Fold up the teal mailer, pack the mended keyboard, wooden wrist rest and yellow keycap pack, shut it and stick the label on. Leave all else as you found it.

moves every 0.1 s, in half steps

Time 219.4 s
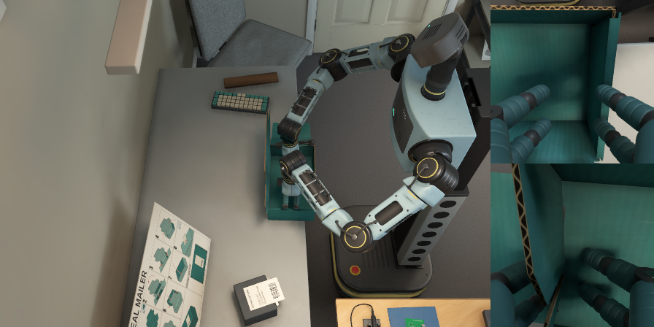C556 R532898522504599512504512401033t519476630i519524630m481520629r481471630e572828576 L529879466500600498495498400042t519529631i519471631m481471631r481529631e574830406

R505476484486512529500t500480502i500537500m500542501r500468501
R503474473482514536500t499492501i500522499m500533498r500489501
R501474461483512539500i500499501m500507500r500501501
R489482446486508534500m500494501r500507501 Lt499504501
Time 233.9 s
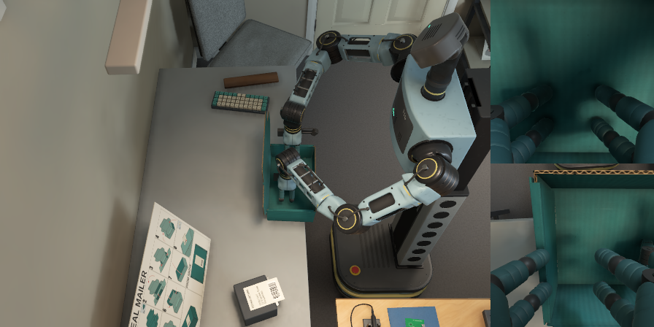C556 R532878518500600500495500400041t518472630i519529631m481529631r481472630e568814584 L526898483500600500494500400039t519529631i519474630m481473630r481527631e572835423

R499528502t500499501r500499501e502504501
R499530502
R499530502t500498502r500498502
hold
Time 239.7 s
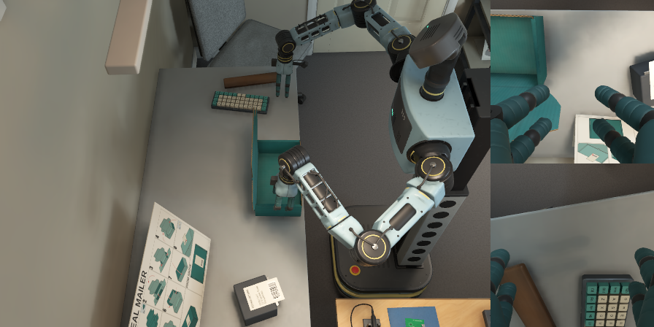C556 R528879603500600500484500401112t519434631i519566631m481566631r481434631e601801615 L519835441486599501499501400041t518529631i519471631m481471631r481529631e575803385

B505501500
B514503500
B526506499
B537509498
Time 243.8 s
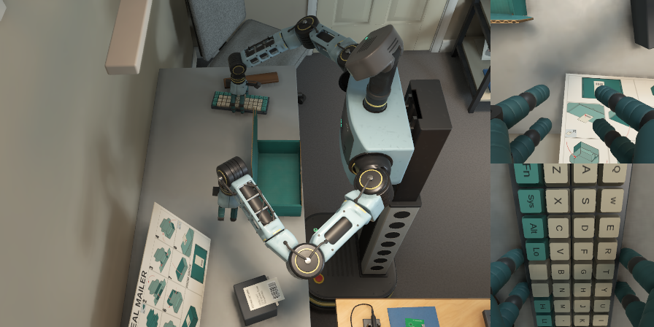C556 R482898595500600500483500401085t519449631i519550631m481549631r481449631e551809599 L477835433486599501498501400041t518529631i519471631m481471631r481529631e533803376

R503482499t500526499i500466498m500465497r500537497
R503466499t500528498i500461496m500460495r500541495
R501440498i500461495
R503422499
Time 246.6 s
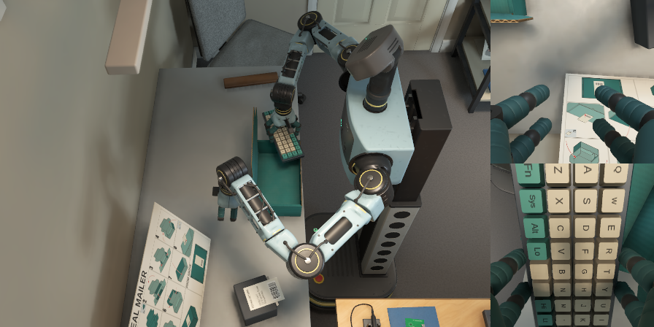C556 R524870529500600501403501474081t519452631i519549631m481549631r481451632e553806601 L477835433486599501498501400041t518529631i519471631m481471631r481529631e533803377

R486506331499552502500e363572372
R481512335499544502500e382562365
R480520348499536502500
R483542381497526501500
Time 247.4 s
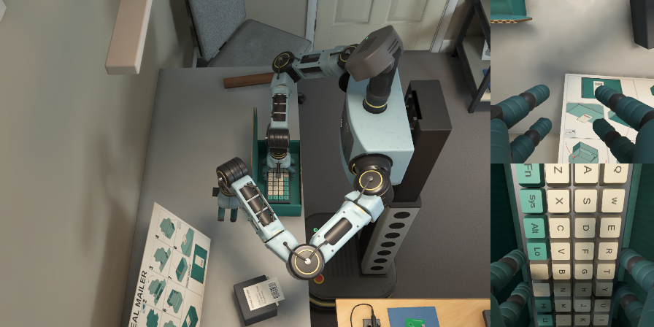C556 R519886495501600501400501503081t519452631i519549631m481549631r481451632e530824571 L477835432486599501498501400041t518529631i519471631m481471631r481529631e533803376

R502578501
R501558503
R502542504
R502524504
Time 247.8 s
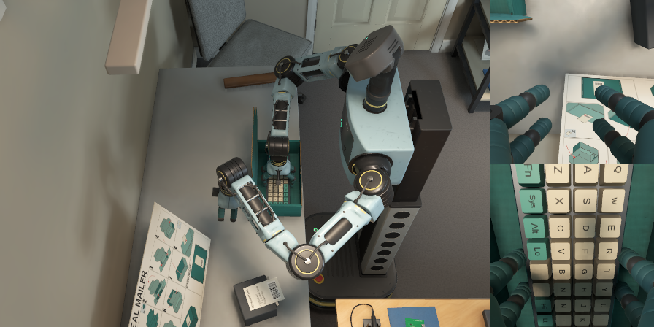C556 R519896495501600501400501503081t519452631i519549631m481549631r481451632e532828569 L477835432486599501498501400041t518529631i519471631m481471631r481529631e533803376

R502512504
hold
hold
R502498501
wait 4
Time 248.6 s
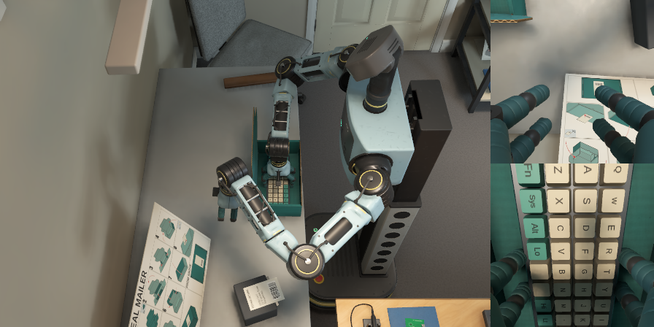C556 R519897496500600501400500503081t519452631i519549631m481549631r481451632e533829569 L477835432486599501498501400041t518529631i519471631m481471631r481529631e533803376

hold
R502498504
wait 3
R502500501t500520499i500470498m500469498r500529498
R502496501t500507501i500490501m500489501r500510501e494492501
R500486500t500499500i500501500m500501500r500499500
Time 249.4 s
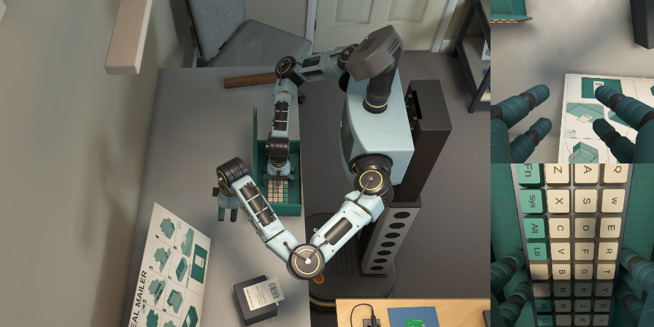C556 R519897496500600501400500503082t519451631i519550631m481550631r481451632e533829570 L477835432486599501498501400041t518529631i519471631m481471631r481529631e533803376

R499470502t500497500i500503500m500503500r500497500
R497440501t500495500i500505500m500505500r500495500
R499412502t500488500i500512500m500511500r500488500
R504392509500498500500t500490500i500509500m500509500r500491500
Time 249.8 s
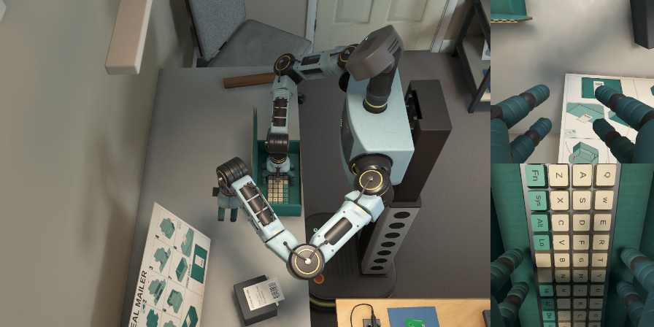C556 R519890496500600501400500503095t519445631i519556632m481555631r481445632e531826571 L477835432486599501498501400041t518529631i519471631m481471631r481529631e533803376

R508384524500496500500t500494500
R519402559500490500500
R529430596500482500500e539448593
R533460632500472500500e571442620
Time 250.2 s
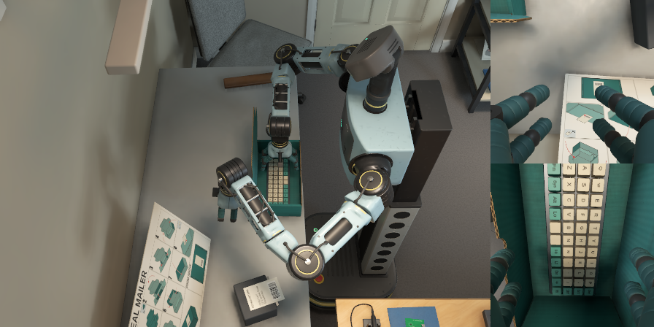C556 R520874503500600500400500499107t519439631i519561631m481561631r481439632e532819579 L477835432486599501498501400041t518529631i519471631m481471631r481529631e533803376

R533480655501464498500e599432633
R525492667501456498500
R517496669501450498500
R507500670501446498500
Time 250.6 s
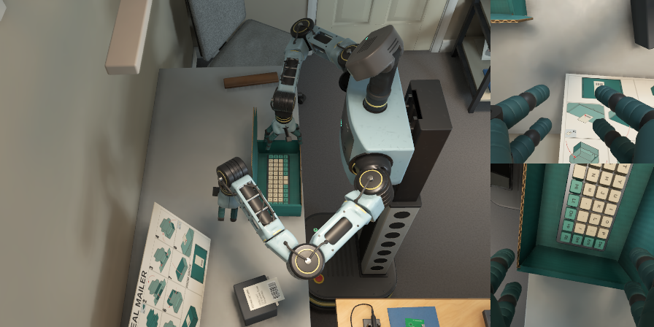C556 R524872527500600499403500478107t519439631i519561631m481561631r481439632e550808599 L477835432486599501498501400041t518529631i519471631m481471631r481529631e533803376

R500502670503442499500
R494506671503438499500
R487506671502434501500
R481508670502430501500
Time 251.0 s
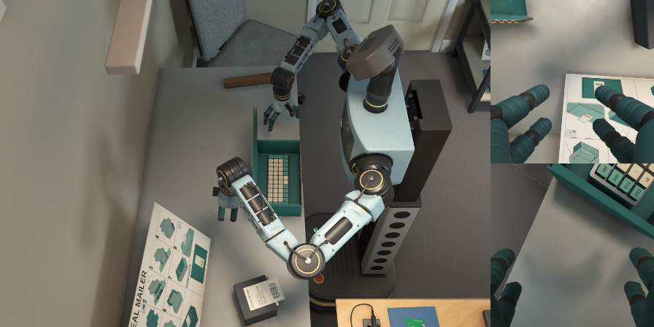C556 R523873554500600499415500448107t519439631i519561631m481561631r481439632e572796609 L477835432486599501498501400041t518529631i519471631m481471631r481529631e533803376

R475510668502426501500
R469512667502422501500
R463516665502418501500
R456518664502416501500
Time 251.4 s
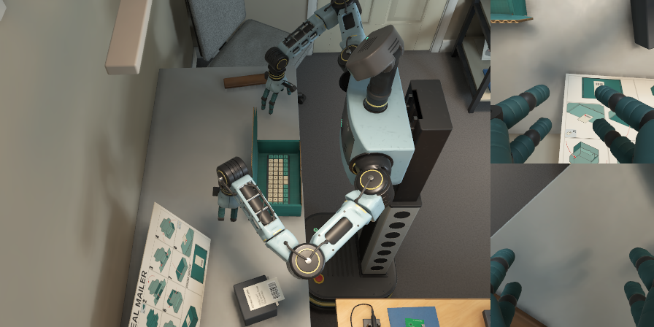C556 R518875580500600499443499418107t519439631i519561631m481561631r481439632e583790610 L477835432486599501498501400041t518529631i519471631m481471631r481529631e533803377

R450520660502416501500
R442520657503418502500
R435520653503422502500
R430518650503432502500
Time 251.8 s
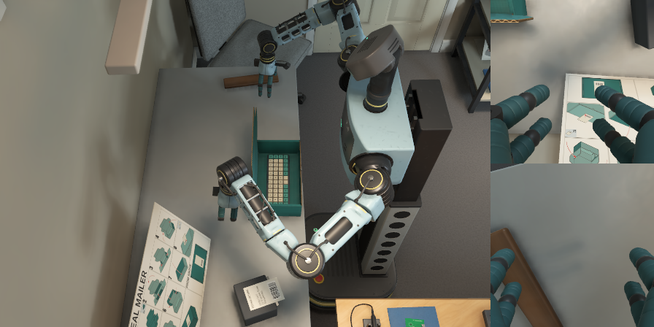C556 R510878605500600499483499401107t519439631i519561631m481561631r481439632e580792610 L477835433486599501498501400041t518529631i519471631m481471631r481529631e533803376

R431514641502442501500
R441510617502458501500
R455506587502472501500
R473502551503484502500
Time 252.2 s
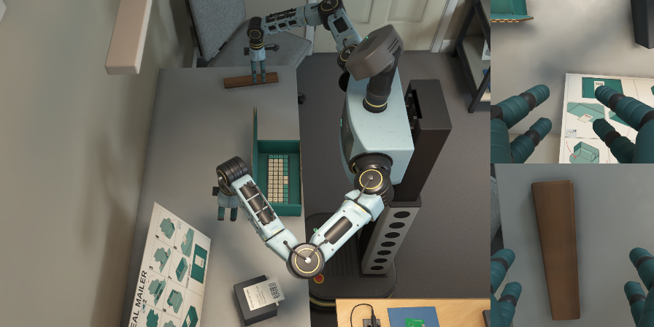C556 R500880625500600499510499400107t519439631i519561631m481561631r481439632e570798608 L477835433486599501498501400041t518529631i519471631m481471631r481529631e533803376

hold
hold
hold
hold
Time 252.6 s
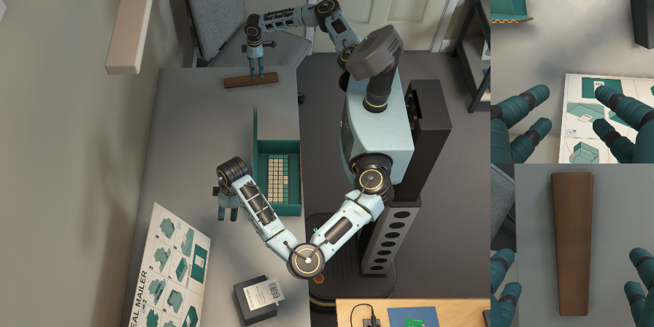C556 R498880628499600500513500401107t519439631i519561631m481561631r481439632e568799608 L477835433486599501498501400041t518529631i519471631m481471631r481529631e533803376

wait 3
R502498497
R502496497
hold
hold
R502498497
hold
hold
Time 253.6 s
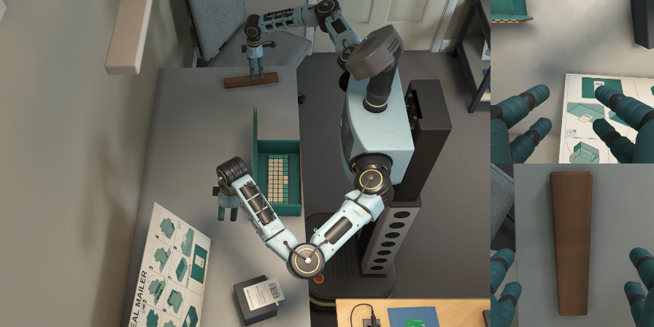C556 R498880628499600500513500401107t519439631i519561631m481561631r481439632e568799608 L477835433486599501498501400041t518529631i519471631m481471631r481529631e533803376

R493512496t500506500i500495500m500495500r500505500e479504496
R484528495t500505501i500497501m500497501r500502501
R474554493500500500500t500510502i500484503m500484503r500515503
R471574494t500504499i500497499m500496499r500503499
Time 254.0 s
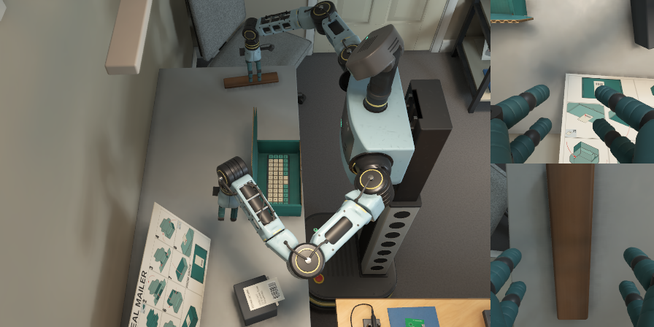C556 R495885628500600500513500401091t519446633i519553633m481553633r481447633e564800607 L477835433486599501498501400041t518529631i519471631m481471631r481529631e533803376

R478580493t500502499i500494499m500499499r500506499
R487574494t500501499i500502498m500501498r500498498
R496556495t500502500i500498499m500498499r500501499
R501536498t500508501i500491501m500489501r500509501
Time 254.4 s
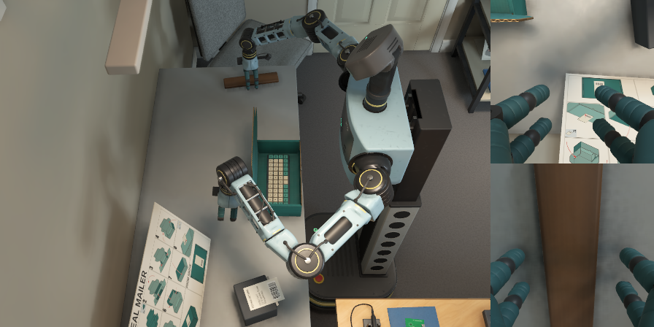C556 R493897627500600500513500401087t519449631i519551631m481552631r481448632e558806603 L477835433486599501498501400041t518529631i519471631m481471631r481529631e533803376

R501518498t500518500i500474500m500474500r500525500
Rt500503500i500495500m500494500r500505500
Rt500494499i500507499m500507499r500493499
hold
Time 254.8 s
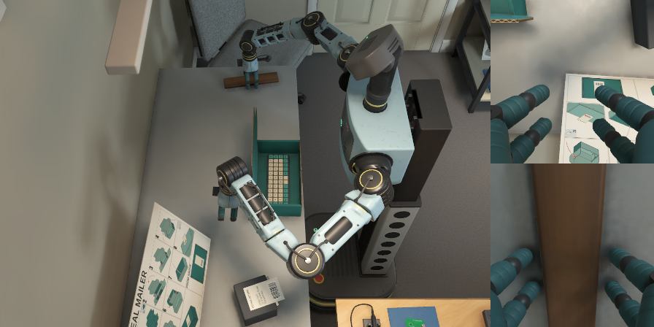C556 R493898627500600500513500401075t519453632i519544632m481544632r481455632e557808603 L477835433486599501498501400041t518529631i519471631m481471631r481529631e533803376

Rr500491499
hold
Rt500506500i500495500m500495500r500504500
R503500499t500512500i500489500m500489500r500511500
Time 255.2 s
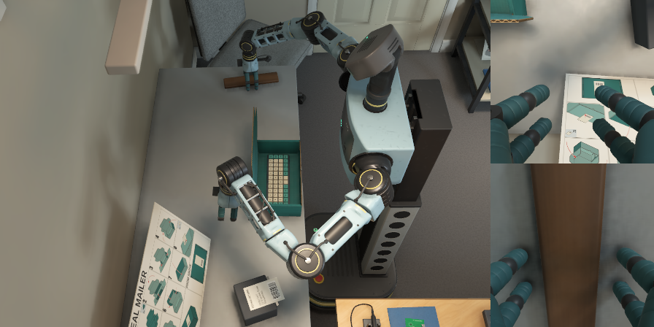C556 R493898627500600500513500401079t519453631i519548632m481548631r481452632e557808603 L477835433486599501498501400041t518529631i519471631m481471631r481529631e533803376

Rt500512500m500489500
Rt500512500i500490500m500489500r500511500
Rt500512500i500489500m500489500r500511500
Rt500512500i500489500m500488500r500511500
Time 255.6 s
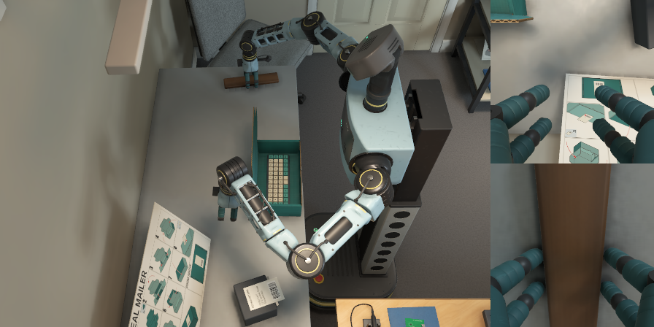C556 R493899627500600500513500401053t519467631i519536632m481535632r481465632e557808603 L477835433486599501498501400041t518529631i519471631m481471631r481529631e533803376

Rt500498500i500488500m500488500r500512500
Rt500505499i500494499m500493499r500505499
R501496498t500515496i500480495m500479495r500519495
R501484498t500525493i500468490m500468489r500533489
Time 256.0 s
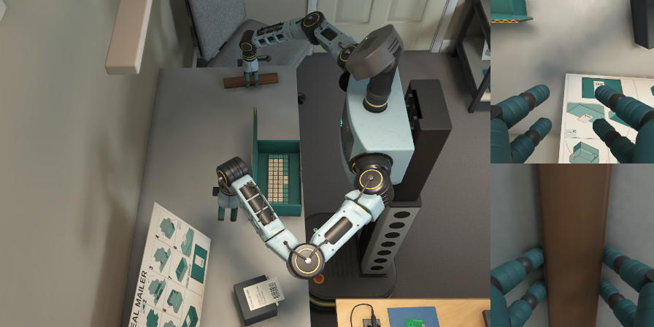C556 R493898627500600500513500401049t519468631i519534631m481533632r481467631e557808603 L477835433486599501498501400041t518529631i519471631m481471631r481529631e533803376

R501468498t500526491i500464487m500464486r500536486
R502442497t500525492r500535487
R504424498500502500500m500464486
R504422498
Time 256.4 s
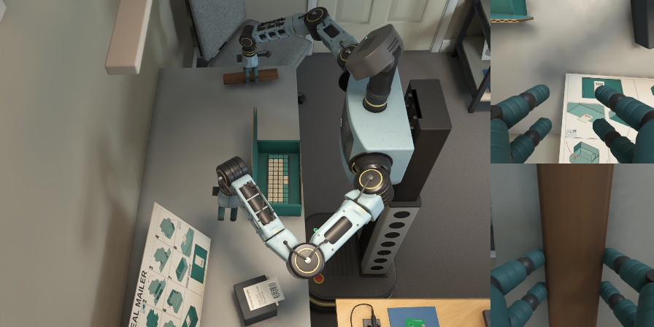C556 R493890627500600500512500401048t519469630i519534631m481533631r481469631e559805604 L477835433486599501498501400041t518529631i519471631m481471631r481529631e533803376

R503434499
R503456499
hold
hold
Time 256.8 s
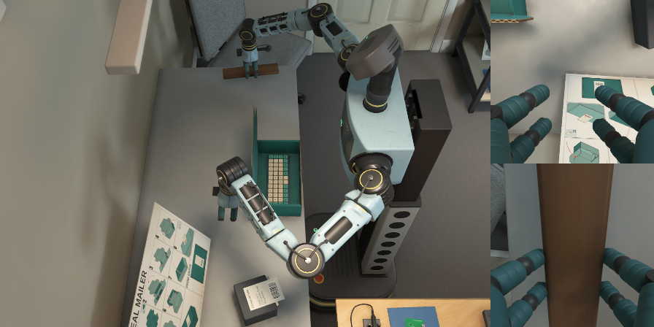C556 R493884627500600500512500401048t519469630i519534631m481533631r481469631e562801606 L477835433486599501498501400041t518529631i519471631m481471631r481529631e533803376

hold
hold
R512492481500512500500
R522488462500528500500
R540478428500556500500
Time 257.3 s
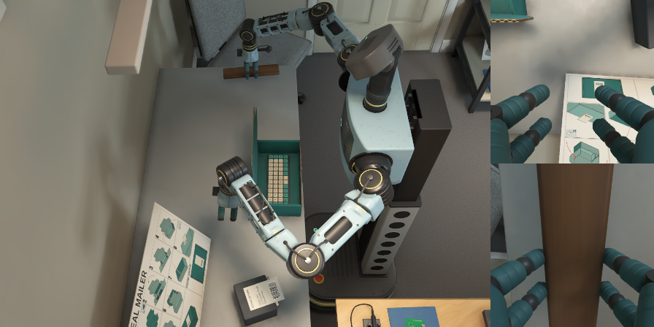C556 R494883625500600500507500400048t519469630i519534631m481533631r481469631e564801607 L477835433486599501498501400041t518529631i519471631m481471631r481529631e533803376

R556470398500578500500
R567462374500594500500
R573460361498598499500
R572460354498596499500
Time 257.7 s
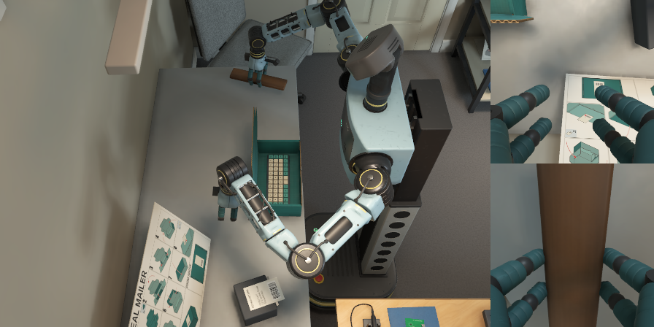C556 R502878609499600501463501407048t519469630i519534631m481533631r481469631e574795609 L477835433486599501498501400041t518529631i519471631m481471631r481529631e533803376

R571464353498590499500
R568468349498582499500
R567472348498574499500
R565476347498564499500
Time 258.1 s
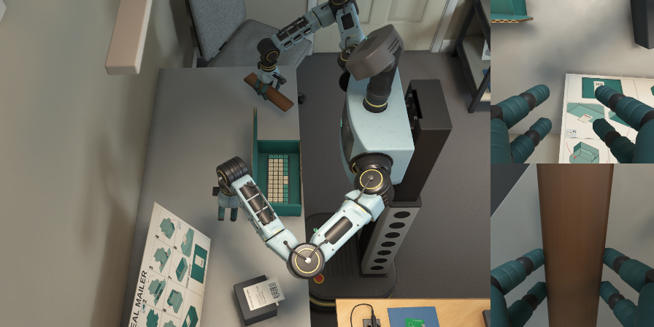C556 R513873586499600501426500433048t519469630i519534631m481533631r481469631e580791610 L477835433486599501498501400041t518529631i519471631m481471631r481529631e533803377

R562480345498558499500
R554486343497552501500
R546490340497546501500
R537494339498542499500e409552483
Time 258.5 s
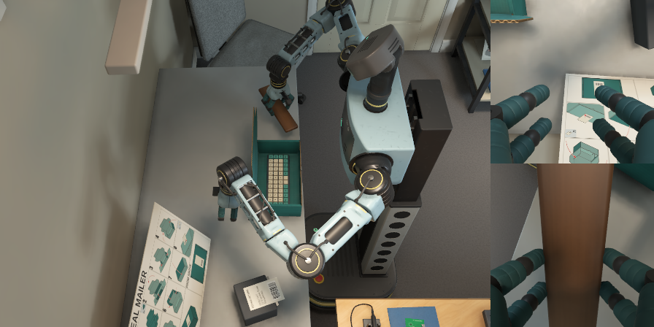C556 R521871562500600501409500458048t519469630i519534631m481533631r481469631e576794610 L477835432486599501498501400041t518529631i519471631m481471631r481529631e533803377

R529496337498540499500e386560471
R519498337498538499500
R510500337498536499500
R500504337497534501500t500523493m500463486r500534488
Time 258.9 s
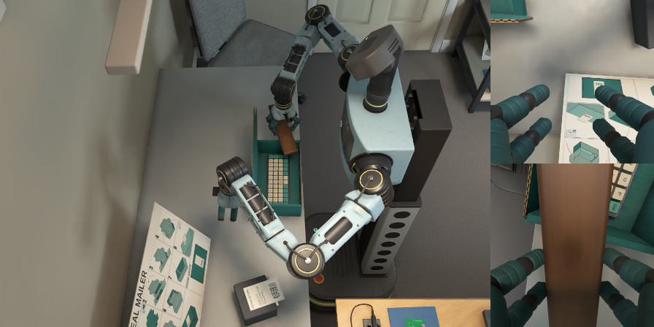C556 R524871536501600501402501478048t519469630i519534631m481533631r481469631e557804604 L477835432486599501498501400041t518529631i519471631m481471631r481529631e533803377

R491506337499532502500
R484506337499530502500e371566374
R477510341499528502500e386556365
R475522359497522501500
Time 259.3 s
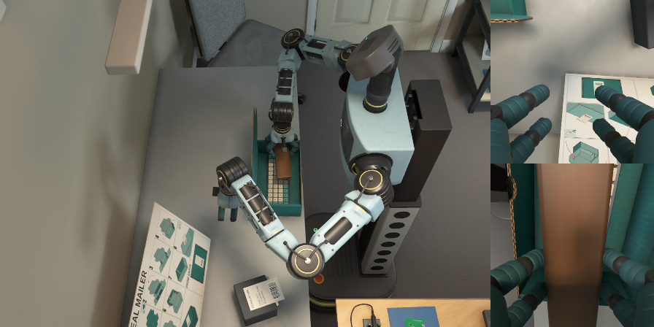C556 R522873511500600501400500495048t519469630i519534631m481533631r481469631e536815586 L477835432486599501498501400041t518529631i519471631m481471631r481529631e533803377

R478538385497518501500
R487560423497512501500
R493576458
R498578485
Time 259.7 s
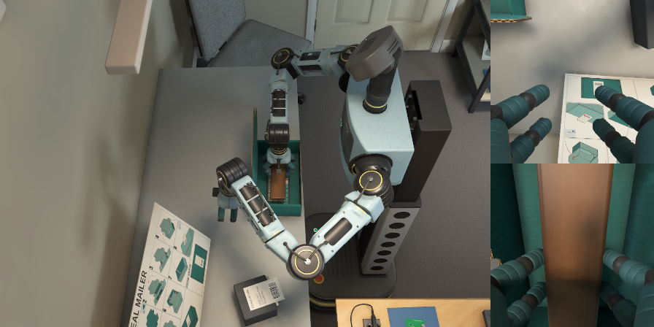C556 R519880496501600501400501503048t519469630i519534631m481533631r481469631e529822571 L477835432486599501498501400041t518529631i519471631m481471631r481529631e533803376

R499568497
R501554503
R502540501
R502524501
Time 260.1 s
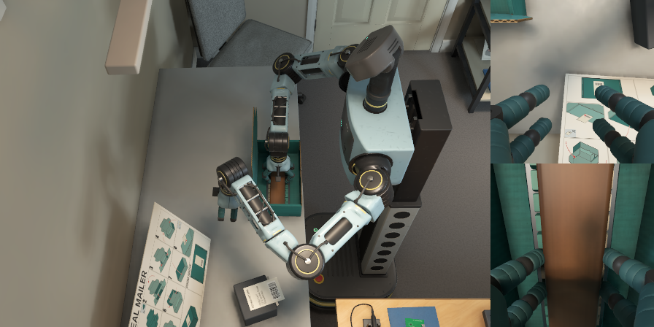C556 R519890495501600500400501503048t519469630i519534631m481533631r481469631e531826570 L477835432486599501498501400041t518529631i519471631m481471631r481529631e533803376

R502512501
hold
hold
hold
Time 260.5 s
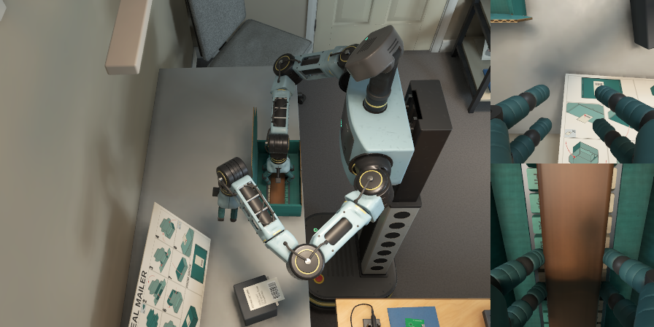C556 R519892495500600500400500503048t519469630i519534631m481533631r481469631e531826570 L477835432486599501498501400041t518529631i519471631m481471631r481529631e533803376

hold
R502500501
hold
R502500504
hold
R502500504
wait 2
Rt500512498i500481496m500480496r500518496 L505506484t500512500i500488500m500488500r500512500
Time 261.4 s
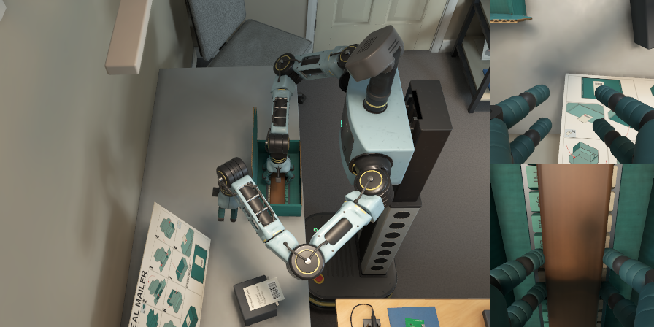C556 R519892496500600500400500503048t519469630i519534631m481533631r481469631e531826570 L477835432486599501498501400041t518529631i519471631m481471631r481529631e533803376

Rt500499500i500499500m500500501r500499500 L508514465t500520500i500481500m500480500r500519500
R502490501t500498500i500502500m500502500r500498500 L515530431m500482500
R502478501t500496500i500504500m500504500r500496500 L522542401500498500500r500511500
R502452501t500490500i500510500m500510499r500490500e488478504 L525554377
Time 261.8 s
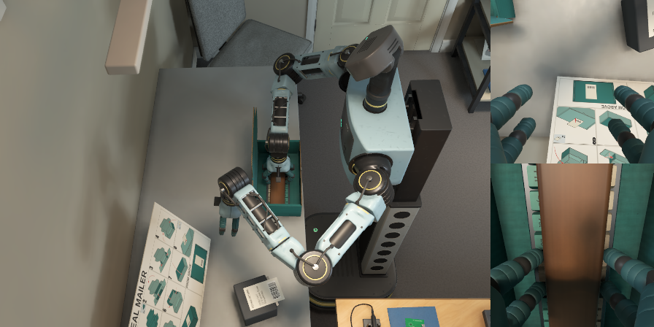C556 R519891496500600500400500503054t519466631i519536632m481536632r481466631e531826571 L479839424486599501498501400077t518547631i519454631m481454631r481546631e539804371

R504426500t500479500i500520499m500520499r500479499 L527558366499498497500
R510398499t500483500i500515499m500515499r500483499 L529562360499496497500
R520380498t500490500i500509499r500490499 L529562360
R531366500m500503500r500497500 L529560360499496497500
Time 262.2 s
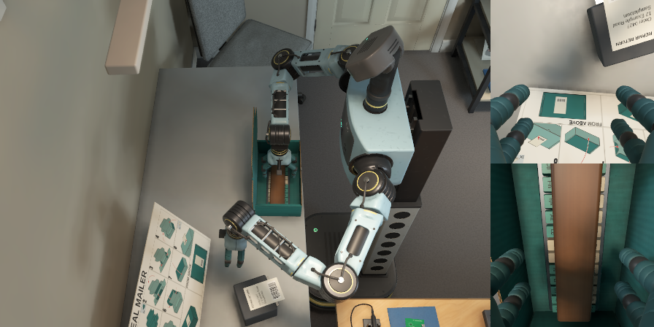C556 R520877495500600500400500503089t519448631i519552631m481552631r481448631e529821572 L483848402487599502500502400079t518548631i519453631m481452631r481548631e554802361

R540360504m500501500 L530558358498496496500
R534356517e475432503 L530558358498494496500
R523354531e476400520 L530556358498494496500
R510356549e487384539 L530556358498492496500
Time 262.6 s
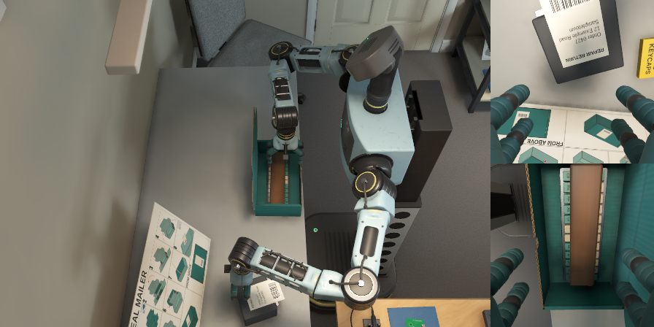C556 R525855497500600500400500503090t519447631i519553631m481553631r481448631e525812573 L487858380489599501502502400079t518548631i519453631m481452631r481548631e566798357

R503362568e508380555 L530556358499492494500
R501376588e535396576 L527560359498488492500
R501396607e561422590 L527564363498486492500
R499426627e590450601 L522572375497484489500
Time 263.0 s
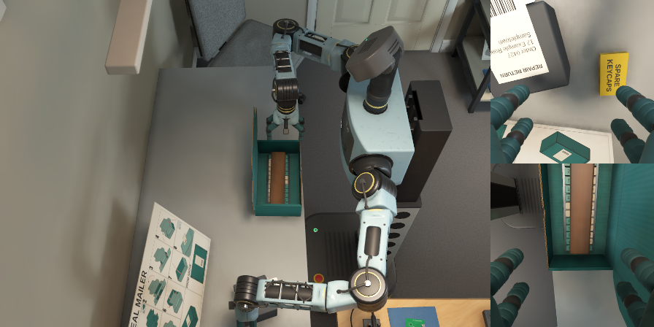C556 R524835509500600500400500503090t519447631i519553631m481553631r481448631e529795584 L491868358493600501508502400079t518548631i519453631m481452631r481548631e570796356

R493456639 L518574388497484489500
R482486649 L513564419499486490500
R471504652 L510548447498488492500
R461516650 L504528474
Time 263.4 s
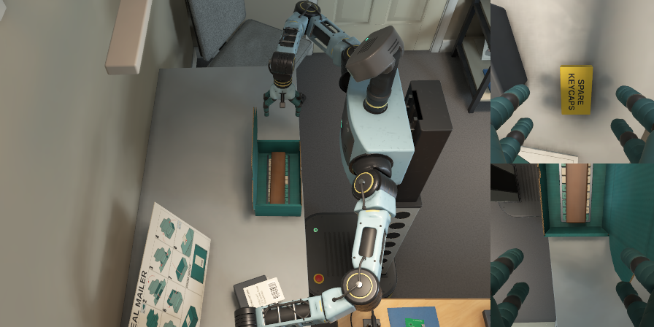C556 R522831530500600499400500503090t519447631i519553631m481553631r481448631e548792601 L493878342499600501516501401079t518548631i519453631m481452631r481548631e566801357

R456522642
R459520618 L501504498
R469516591 L502500501
R481510557
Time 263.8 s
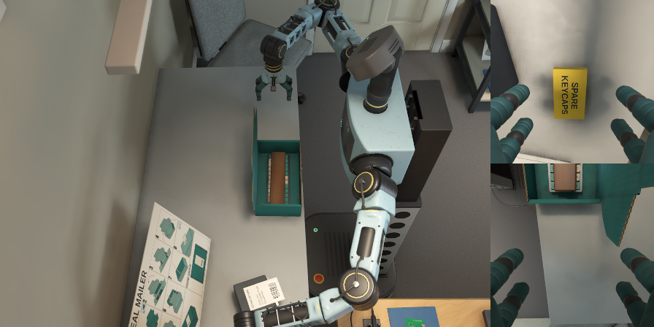C556 R515833549501600499400501503090t519447631i519553631m481553631r481448631e564792607 L493880341500600500517500402079t518548631i519453631m481452631r481548631e565802357

hold
hold
hold
hold
hold
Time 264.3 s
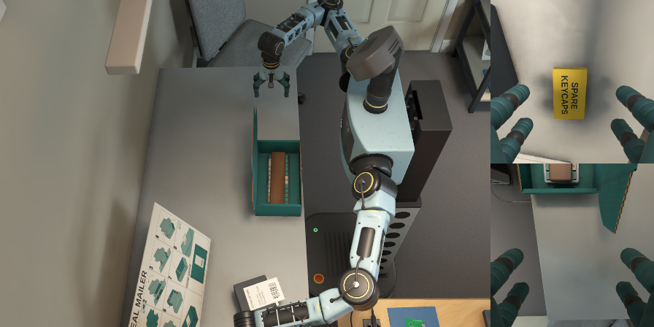C556 R514834553500600500400500503090t519447631i519553631m481553631r481448631e566792608 L493880341500600500517500401079t518548631i519453631m481452631r481548631e565802357

R502500501
L501498503
L500496504
hold
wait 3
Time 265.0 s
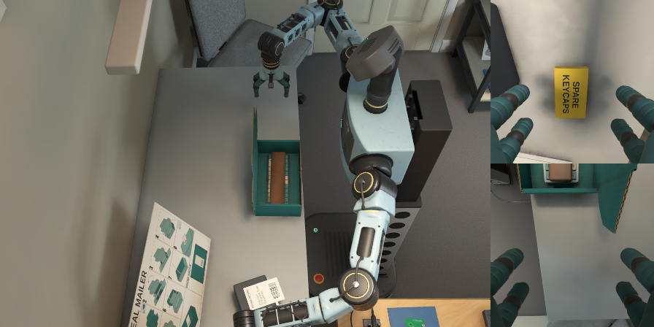C556 R514834553500600500400500503090t519447631i519553631m481553631r481448631e566792608 L493880341500600500517500401079t518548631i519453631m481452631r481548631e565802357

L496512500
L487530499
L475556499500498500500
L471574498
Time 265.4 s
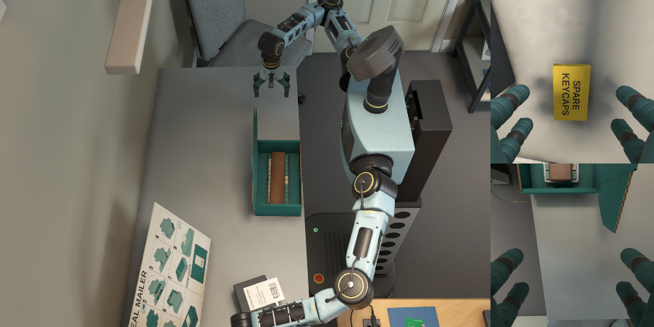C556 R514834553500600500400500503090t519447631i519553631m481553631r481448631e566792608 L490885341500600500518500402079t518548631i519453631m481452631r481548631e562805359

L477580500
L486574500
L496556500e471524520
L500538500
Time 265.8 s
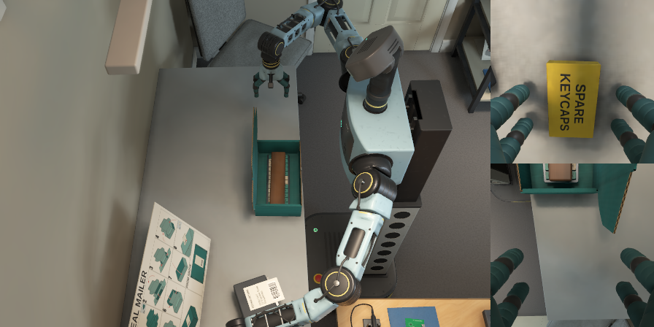C556 R514834553500600500400500503090t519447631i519553631m481553631r481448631e566792608 L488896341500600500518500402079t518548631i519453631m481452631r481548631e555812363

hold
hold
L502502501
hold
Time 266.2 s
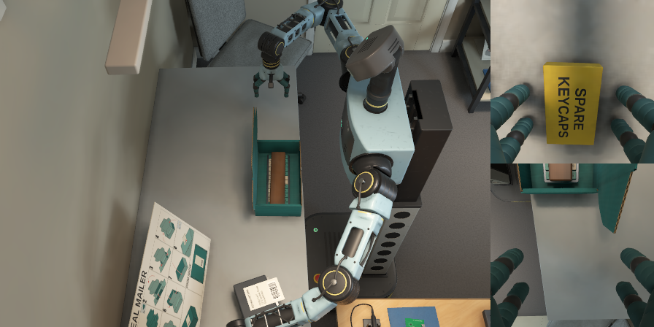C556 R514834553500600500400500503090t519447631i519553631m481553631r481448631e566791608 L488898341500600500518500402079t518548631i519453631m481452631r481548631e554812364

hold
hold
Lt500494500i500506500m500505500r500494500
L502500501t500488500i500512500m500511500r500488500
Lt500488500i500512500m500511500r500488500
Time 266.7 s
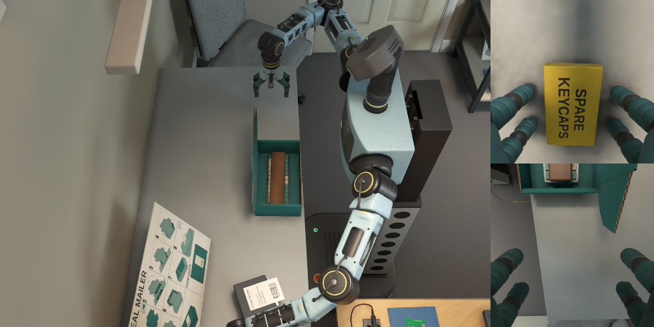C556 R514834553500600500400500503090t519447631i519553631m481553631r481448631e566792608 L488898341500600500518500402065t518540631i519459631m481458631r481541631e554812364

Lt500488500i500512500m500511500r500488500
Lt500488500i500512500m500511500r500488500
Lt500488500i500512500m500512500r500488500
Lt500493500i500507500m500512500r500489500
